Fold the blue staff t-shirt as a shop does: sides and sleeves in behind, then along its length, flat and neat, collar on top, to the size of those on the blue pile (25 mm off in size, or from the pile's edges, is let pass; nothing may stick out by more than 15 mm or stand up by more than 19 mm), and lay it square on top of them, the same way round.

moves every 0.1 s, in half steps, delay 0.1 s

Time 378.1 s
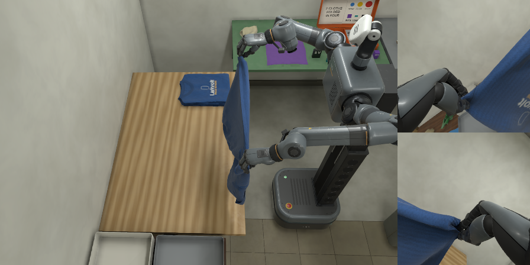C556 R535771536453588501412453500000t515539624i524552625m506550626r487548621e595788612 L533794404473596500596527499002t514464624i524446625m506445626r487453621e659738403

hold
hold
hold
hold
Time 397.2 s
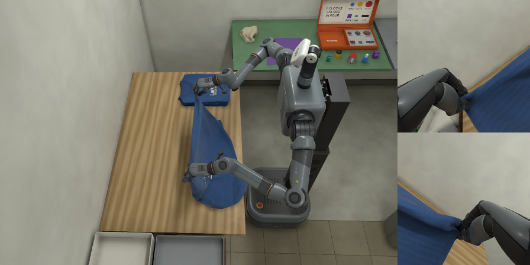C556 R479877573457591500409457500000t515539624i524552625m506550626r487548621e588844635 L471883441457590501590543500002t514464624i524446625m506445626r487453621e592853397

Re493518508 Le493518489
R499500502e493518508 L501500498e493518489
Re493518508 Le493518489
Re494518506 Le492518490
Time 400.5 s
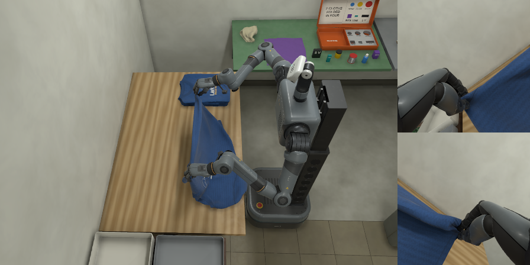C556 R479877573457590500410457501000t515539624i524552625m506550626r487548621e584854639 L470884441458591501591542500002t514464624i524446625m506445626r487453621e585899419

R469528509 L472522497
R460536509502500501500 L464528497
R456540507 L461532500
R454542507 L459534503501500503500
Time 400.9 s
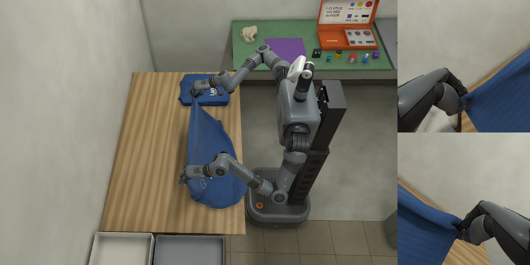C556 R472883574457590500410457500000t515539624i524552625m506550626r487548621e582858637 L464889441458591500591542500002t514464624i524446625m506445626r487453621e582901425

R451544508499500502500 L456534504
R448546509 L452536502
R448548509501500503500 L451540501499498502500
R447550508 L451542501500498504500
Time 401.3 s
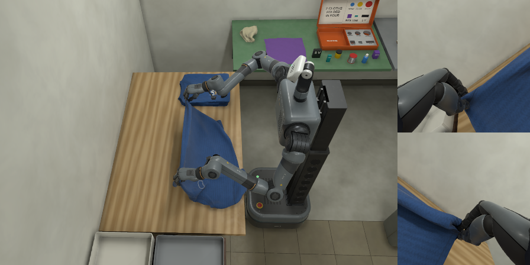C556 R462893575456590500410456500000t515539624i524552625m506550626r487548621e576865632 L455897442457590501590543500002t514464624i524446625m506445626r487453621e578902428

R445550507 L448540501
R445552507501500503500 L448542501
R445550507 L449542500500500504500
R445554507501500503500 L447542499
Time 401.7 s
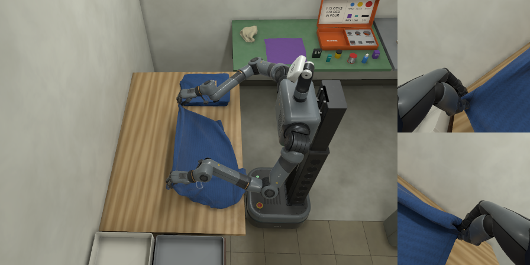C556 R450903576455589500411455500000t515539624i524552625m506550626r487548621e571873626 L444906443456590500590544500002t514464624i524446625m506445626r487453621e572901432

R445552507 L447542499500498504500
R448552506501500503500e470524461 L447542499
R448550506501500505500e469522458 L447542499500500504500
R450550505 L450538498500500504500
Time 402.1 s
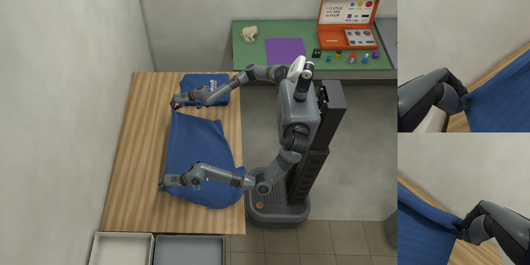C556 R439914577453588500412453500000t515539624i524552625m506550626r487548621e564878618 L432916443454589500589546500002t514464624i524446625m506445626r487453621e564899437

R453546505500502504500 L452536495500498504500
R455542506 L456534495501498505500
R459540506501500503500 L461532495501500505500
R464534506502500504500 L464528495500500504500i498519492
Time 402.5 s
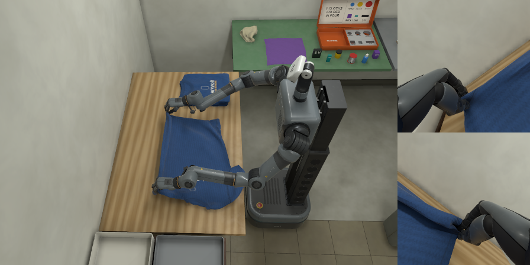C556 R429923577451587500413451500000t515539624i524552625m506550626r487548621e558883608 L422924444451587500587549500002t514464624i524446625m506445626r487453621e556896442

R467532504 L466526494
R469528505501502503500 L471524494500498504500
R474528505 L472522492
R475526506501500503500 L474520494
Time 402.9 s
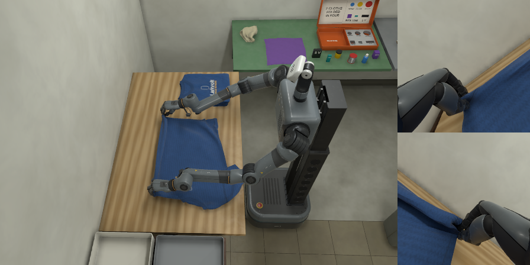C556 R422930577449586500414449500000t515539624i524552625m506550626r487548621e553885598 L416930444450586500586550500002t514464624i524446626m506445626r487453621e549891446

R474518508501500503500 L476516493
R477516507501502503500 L479514492500498504500
R480512509 L482512491
R485514510502502501500 L485512491
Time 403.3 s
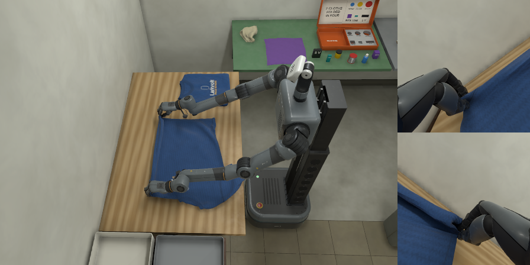C556 R417933578448585500415448500000t515539624i524552625m506550626r487548621e548885586 L411934444448586500586552500002t514464624i524446626m506445627r487453621e542884452

R491516507 L487508490e464450518
R498524503 L490506489501500503500e468446514
R498520499e481478458 L493504491e472452509
R500510496e486480473 L496498491e486470501
